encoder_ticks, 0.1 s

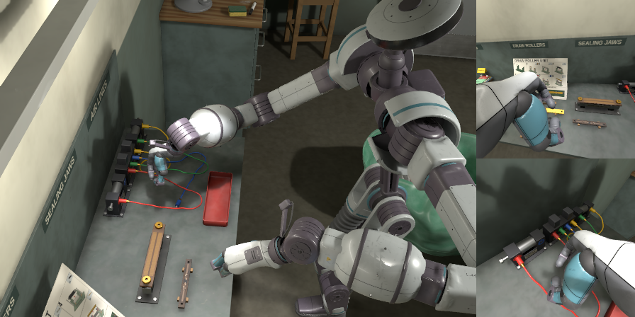R joints 51 20 -44 96 17 -105 118, 743 -76 126, 21 37 -90, 33 -90 -29, 11, tips 24 36 133, 26 81 135, 9 54 93. L joints 108 100 -100 127 75 -46 57, 521 434 336, 12 -42 -90, -96 -26 0, 11, tips 24 -36 133, 26 -80 135, 9 -55 93. Torso joints 554. Base. Camera 654 1235 1464, -11 -72 -68, -99 10 5
2631,2277,1545,3141,2240,850,3386,11,24,36,133,26,81,135,9,54,93,3281,3183,908,3498,2900,1521,2697,11,24,-36,133,26,-80,135,9,-55,93,554,0,0,2048

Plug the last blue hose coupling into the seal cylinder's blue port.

2601,2346,1520,3228,2244,921,3293,12,24,36,133,26,81,135,9,54,93,3282,3183,909,3500,2899,1519,2698,12,24,-35,133,26,-81,135,9,-55,93,554,0,0,2048
